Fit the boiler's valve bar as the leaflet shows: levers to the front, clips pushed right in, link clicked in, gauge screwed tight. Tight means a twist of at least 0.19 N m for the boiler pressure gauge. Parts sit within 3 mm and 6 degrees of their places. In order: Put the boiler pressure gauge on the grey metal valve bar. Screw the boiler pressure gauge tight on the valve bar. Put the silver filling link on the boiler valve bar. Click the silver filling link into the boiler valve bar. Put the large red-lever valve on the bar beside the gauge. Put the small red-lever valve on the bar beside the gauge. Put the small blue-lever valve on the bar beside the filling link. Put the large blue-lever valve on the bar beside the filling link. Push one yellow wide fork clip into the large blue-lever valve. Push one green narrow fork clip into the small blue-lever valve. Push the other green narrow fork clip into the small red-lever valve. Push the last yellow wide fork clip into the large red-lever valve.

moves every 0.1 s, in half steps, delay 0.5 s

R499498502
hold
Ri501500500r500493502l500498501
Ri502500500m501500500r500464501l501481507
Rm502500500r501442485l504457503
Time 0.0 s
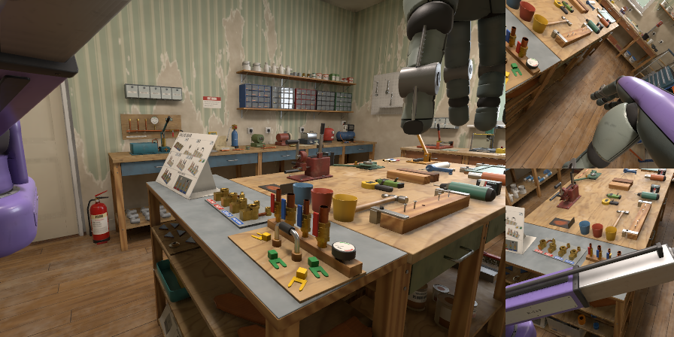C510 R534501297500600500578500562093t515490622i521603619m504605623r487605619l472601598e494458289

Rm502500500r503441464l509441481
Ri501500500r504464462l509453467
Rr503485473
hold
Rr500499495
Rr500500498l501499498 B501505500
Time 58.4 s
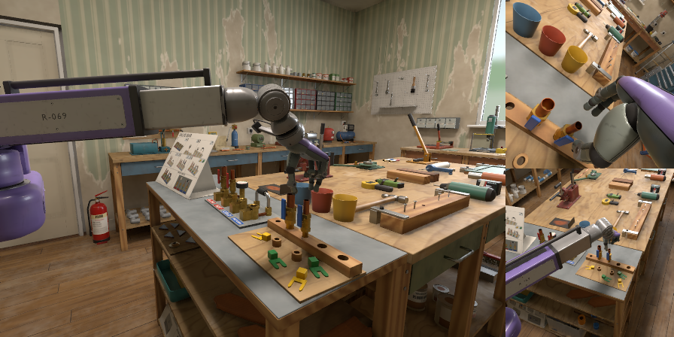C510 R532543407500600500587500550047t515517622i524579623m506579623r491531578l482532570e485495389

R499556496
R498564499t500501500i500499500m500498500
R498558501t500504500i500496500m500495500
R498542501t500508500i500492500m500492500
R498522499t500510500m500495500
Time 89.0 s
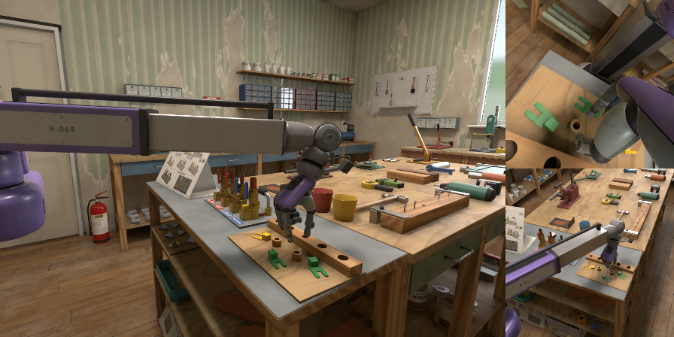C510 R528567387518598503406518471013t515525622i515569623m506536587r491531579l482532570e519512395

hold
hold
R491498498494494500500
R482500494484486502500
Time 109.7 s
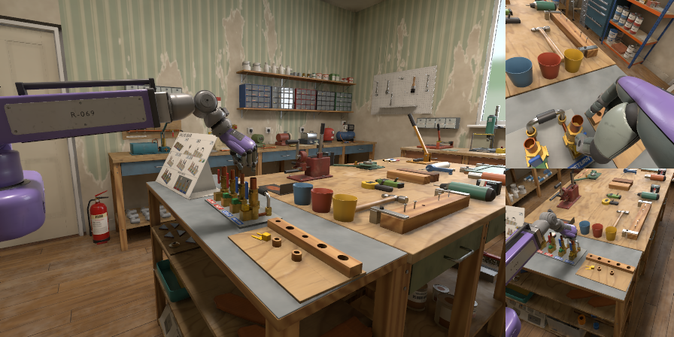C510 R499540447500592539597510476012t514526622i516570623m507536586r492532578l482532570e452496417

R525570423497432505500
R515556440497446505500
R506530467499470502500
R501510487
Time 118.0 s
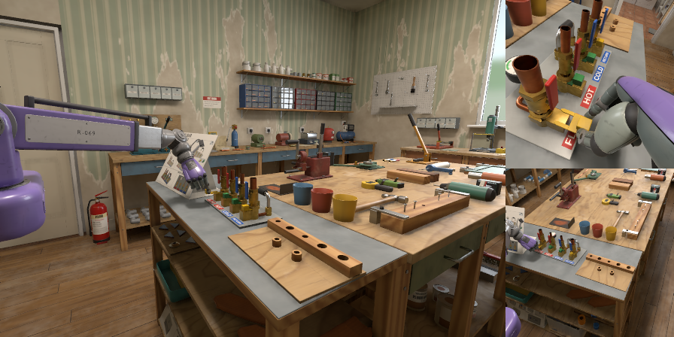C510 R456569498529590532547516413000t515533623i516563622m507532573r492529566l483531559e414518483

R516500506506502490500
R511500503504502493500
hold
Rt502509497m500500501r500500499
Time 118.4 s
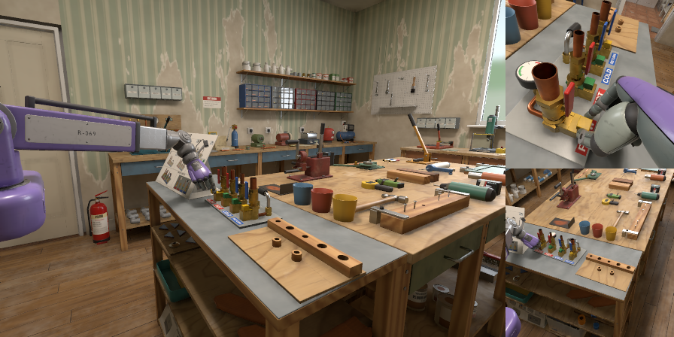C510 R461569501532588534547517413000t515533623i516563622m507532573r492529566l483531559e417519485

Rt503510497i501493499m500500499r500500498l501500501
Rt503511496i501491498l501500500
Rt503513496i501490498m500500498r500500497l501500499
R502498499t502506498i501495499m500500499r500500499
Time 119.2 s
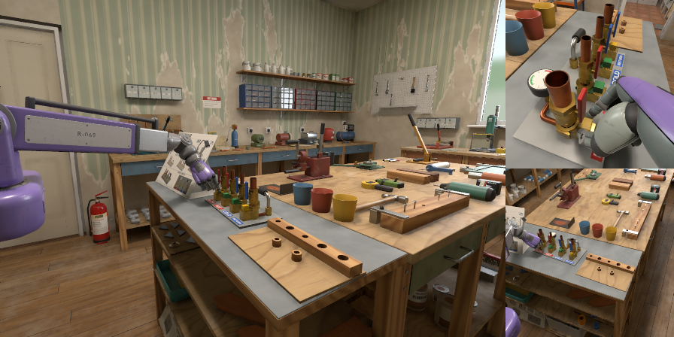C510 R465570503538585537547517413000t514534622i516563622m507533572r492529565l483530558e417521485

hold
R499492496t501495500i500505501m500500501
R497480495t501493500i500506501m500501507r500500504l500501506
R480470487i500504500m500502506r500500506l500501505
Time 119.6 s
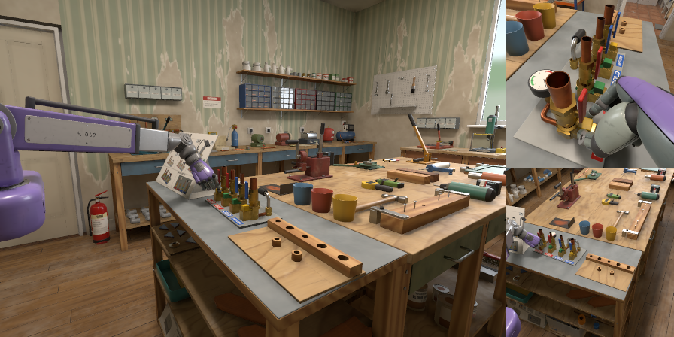C510 R465569503538585537547517413001t514533622i516564622m507533573r492529566l482530559e417521485

R451464472m500501505r499500506
R429460461m500501503r499500504l500500505
R424458456t500496500i499504500m500501503r499502505l500501506
R434462462t500493499i499507500m499501503r500501503l500501502
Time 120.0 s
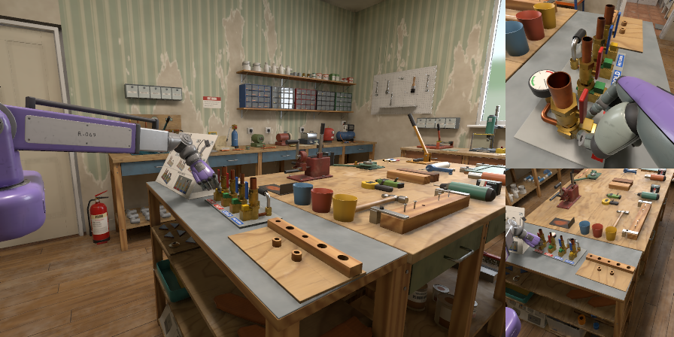C510 R465568503538585537547517413006t514529622i515567623m507533574r492529567l482530559e417519485

R451472472t501490500i500510500m499501503r500501502l500501502
R473484483t500489500i500511500m500501503r500501501l500501502
Rt500491500i500509500m500501503l500500503
Ri500505500l500500502
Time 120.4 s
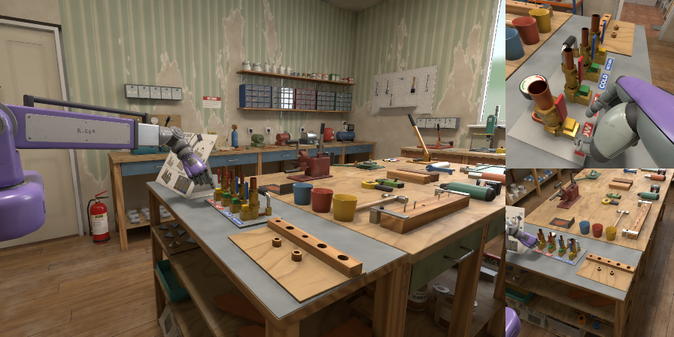C510 R454561497538584537547517413012t515525622i515570623m507534581r491529574l482531566e405513478

Rm500501502
hold
Rm500500501
R499498498
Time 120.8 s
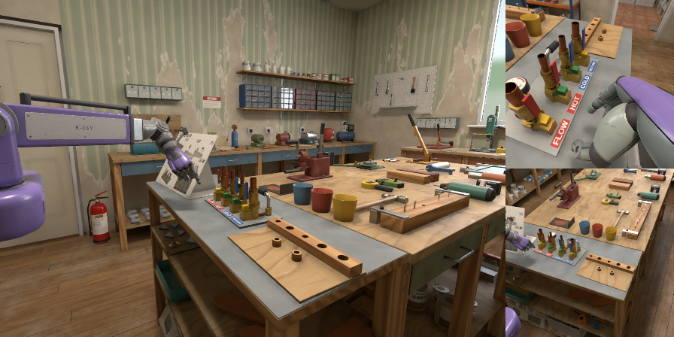C510 R445556492539584537547517413031t515514622i515582623m506536584r491531578l482532569e399509473

hold
hold
hold
hold
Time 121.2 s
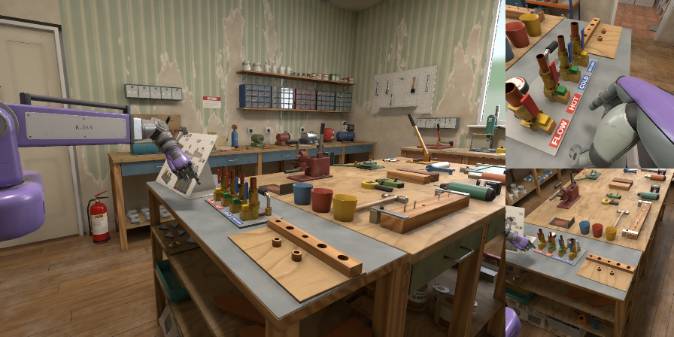C510 R445556492538585537547517413036t515510622i515585623m506537587r491531578l482532570e399509473

hold
hold
hold
hold
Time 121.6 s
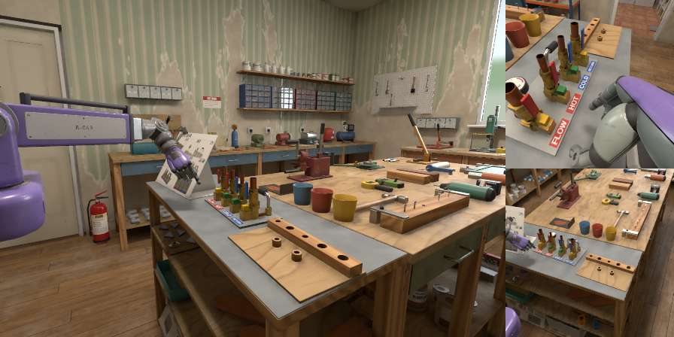C510 R445556492538585537547517413036t515510622i515585623m506536587r491531578l482532570e399509473

hold
hold
hold
hold
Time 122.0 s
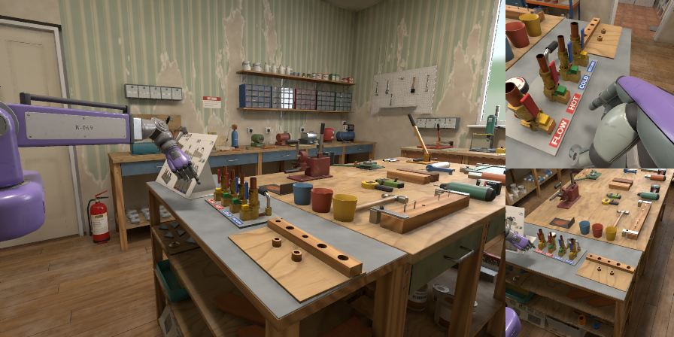C510 R445556492538585537547517413036t515510622i515585623m506536587r491531578l482532570e399509473

done
